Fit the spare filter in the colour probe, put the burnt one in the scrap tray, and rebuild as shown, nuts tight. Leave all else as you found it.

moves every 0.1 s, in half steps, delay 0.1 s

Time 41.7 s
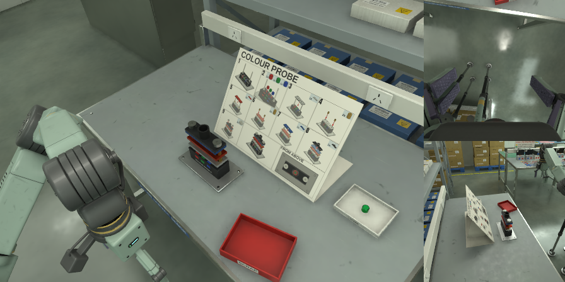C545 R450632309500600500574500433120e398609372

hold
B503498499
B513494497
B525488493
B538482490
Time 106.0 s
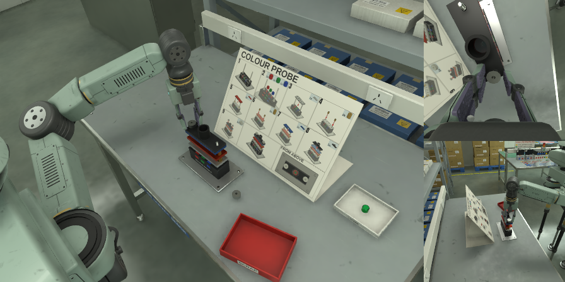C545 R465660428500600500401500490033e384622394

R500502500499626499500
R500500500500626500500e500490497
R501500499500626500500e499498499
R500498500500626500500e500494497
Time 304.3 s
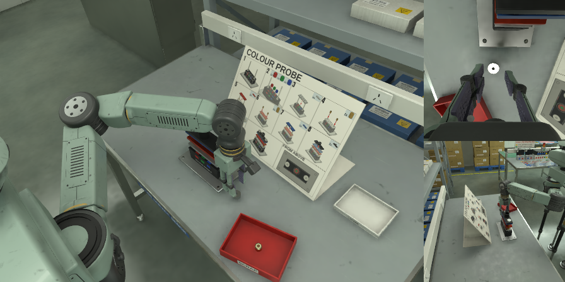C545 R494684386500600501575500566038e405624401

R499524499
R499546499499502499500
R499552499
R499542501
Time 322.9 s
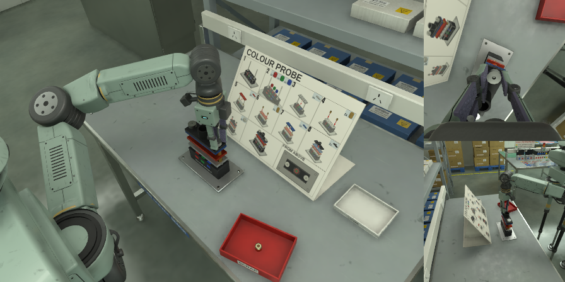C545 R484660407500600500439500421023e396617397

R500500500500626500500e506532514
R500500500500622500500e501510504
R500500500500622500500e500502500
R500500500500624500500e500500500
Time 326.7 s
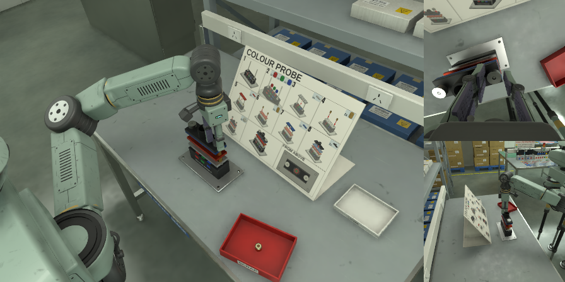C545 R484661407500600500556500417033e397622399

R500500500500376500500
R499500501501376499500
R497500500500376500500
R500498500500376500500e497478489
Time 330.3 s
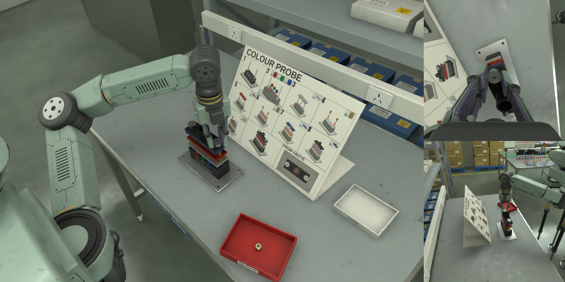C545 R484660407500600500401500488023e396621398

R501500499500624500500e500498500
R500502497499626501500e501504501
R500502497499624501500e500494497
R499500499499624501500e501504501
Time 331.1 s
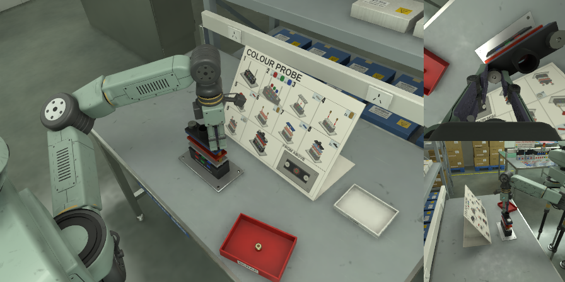C545 R484660407500600500509500600023e396621398

R499502499499624501500e499494499
R499500499499624501500e501504501
R499500499500624500500e500494497
R497500500500624500500e501504501
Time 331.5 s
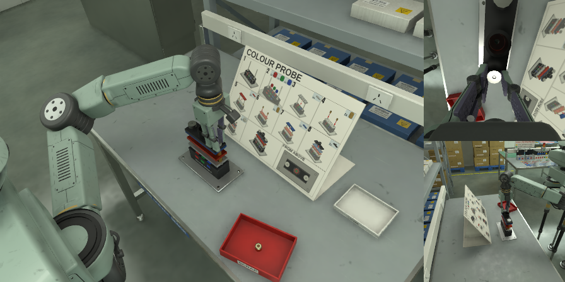C545 R484661407500600500583500556023e396621398

R499500501500626500500e499496499
R499500501500624500500e501504501
R500500500500622500500e500494497
R500500500500624500500e501504501
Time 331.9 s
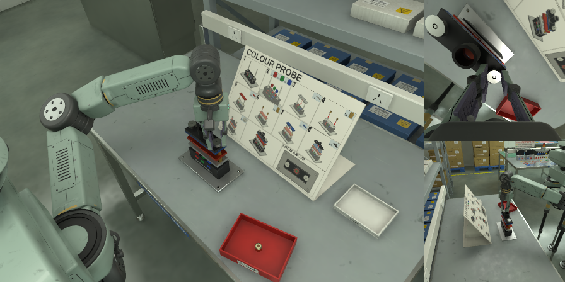C545 R484661407500600500596500471023e396621398

R500502500500626500500e501502501
R500500500500624500500e503506503
R500500500500616500500
R500500500500574500500
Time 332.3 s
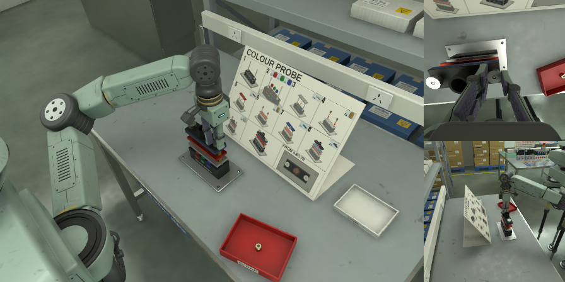C545 R484661407500600500539500408023e397623399

hold
R501500501500506500500
hold
hold
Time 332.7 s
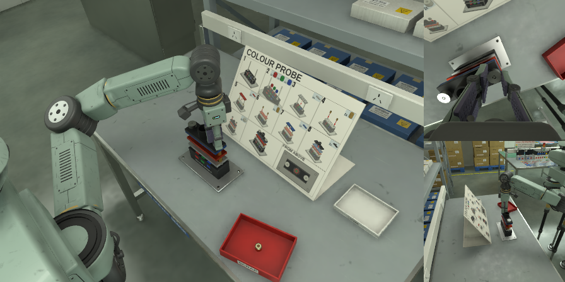C545 R483661407500600500526500403023e397624400

R500500500500498500510
hold
hold
hold
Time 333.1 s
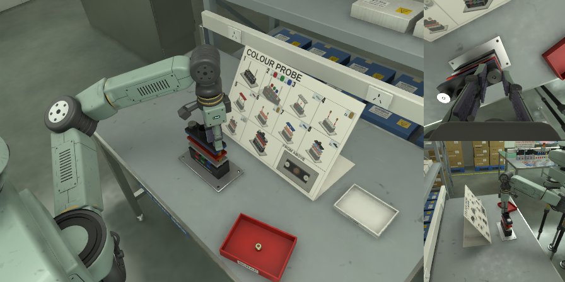C545 R484661407500600500527500404034e397624400

R500500500500494500500
R500500500500456500500
R500500500500414500500e493466487
R500500500500390500500
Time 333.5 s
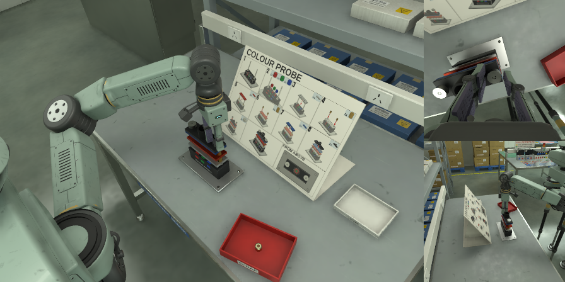C545 R484661407500600500554500416033e396621398

R500500500500386500500
R500500500500386500500
R500500500500386500500e496472487
R500500500500386500500e497484492
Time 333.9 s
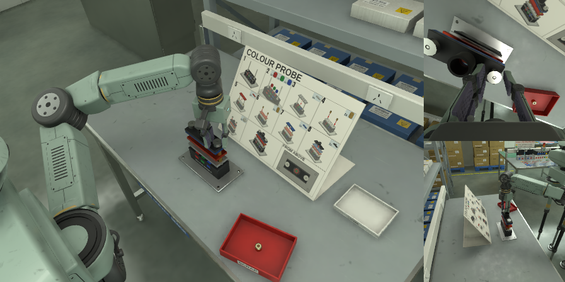C545 R484661407500600500598500482033e395613395

R500500500500386500500e499498499
R500500500500384500500e499498499
R500500500500386500500e501502501
R500500500500388500500e499498499
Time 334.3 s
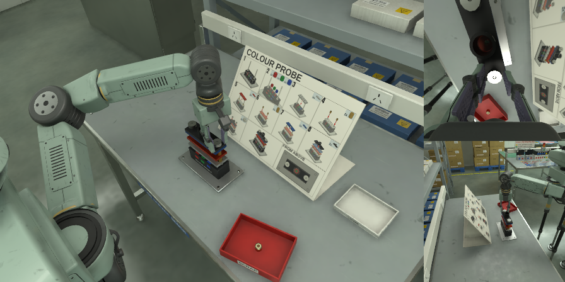C545 R484661407500600500580500560033e395613395

R501500501500386500500e500502500
R500500500501384501500e499496499
R500500500501386501500e500500500
R500500500500386500500e499496499
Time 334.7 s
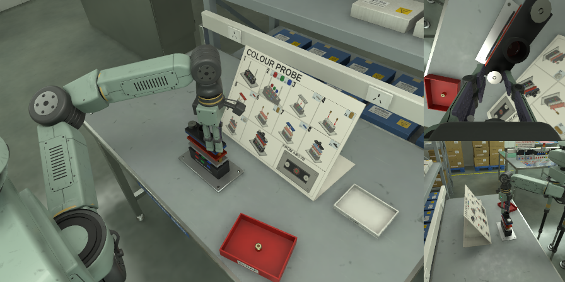C545 R484661407499600500510500600033e395612395

R500500500501388499500e497502500
R500500500500388500500e499498499
R500500500500388500500e501510504
R499500501500386500500e500500500
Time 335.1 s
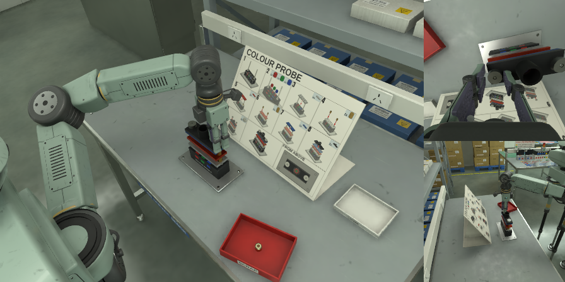C545 R484661407500600500435500576033e395613395

R500500500500386500500e500504503
R500500500500386500500e500494497
R500500500500384500500e501504501
R500500500500384500500e500494497
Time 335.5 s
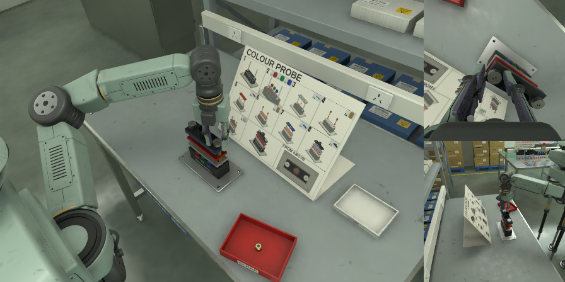C545 R484661407500600500400500504033e395613395

R500500500500394500500e500506503
R500500500500432500500e501510504
R500500500500472500500
hold
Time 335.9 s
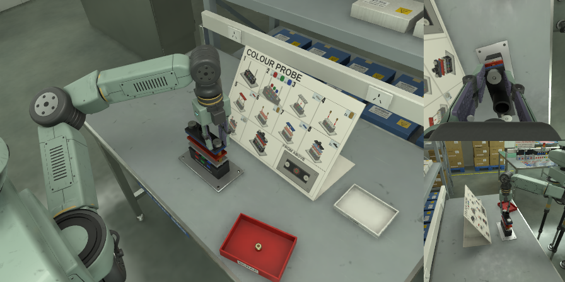C545 R484661407500600500411500455033e395614395

R500500500500500500479
R500500500
hold
hold
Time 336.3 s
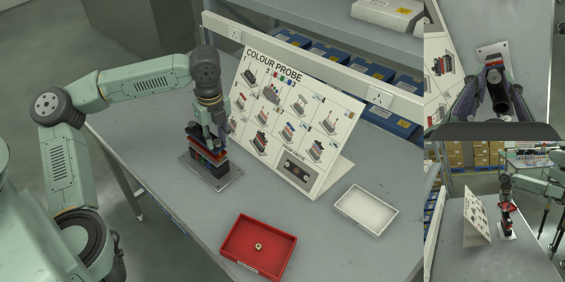C545 R484661407500600500411500454026e395614395

hold
hold
hold
hold
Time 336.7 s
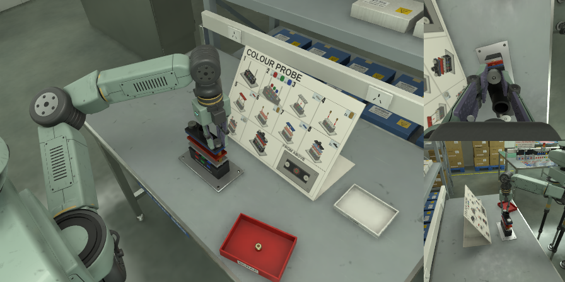C545 R484661407500600500411500455023e395614395

R500500500500508500500
R500500500500546500500
R500500500500588500500
R500500500500610500500
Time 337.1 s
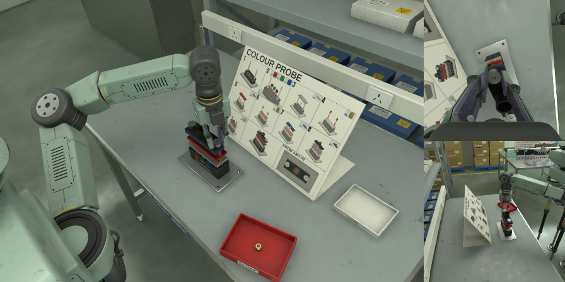C545 R483661407500600500401500485023e395617397

R501500499500612500500
R501500499500614500500e504514507
R501500499500614500500
R501500499500612500500e499496499
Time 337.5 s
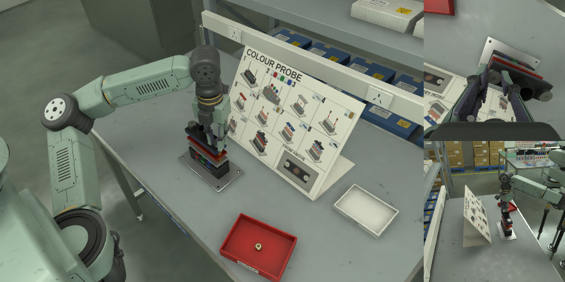C545 R483661407500600500420500560023e396622399

R501500499500616500500e500500500
R501500499500614500500e499488496
R501500499500616500500
R501500499500616500500e499498499
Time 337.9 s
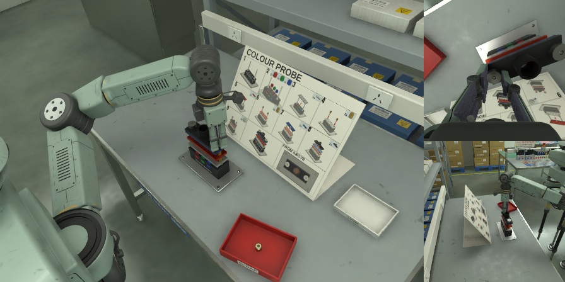C545 R484661407500600500480500598023e396621398

R500500497500616500500e499498499
R500500497500616500500e501504501
R500500497500614500500e500500500
R499500499500614500500e501496499
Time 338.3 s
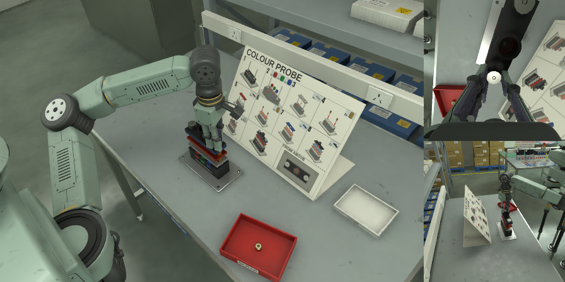C545 R484661407500600500566500575023e396622399

R499500499500616500500e500492497
R499500499500618500500
R499500499500612500500e501496499
R499500499500586500500e499490496
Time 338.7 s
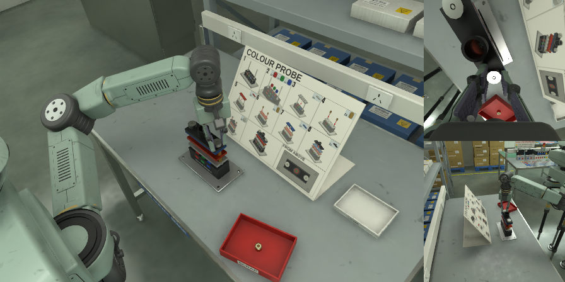C545 R484661407500600500600500505023e396622399

R500500500500466500500e501504501
hold
R500500503500460500500
hold
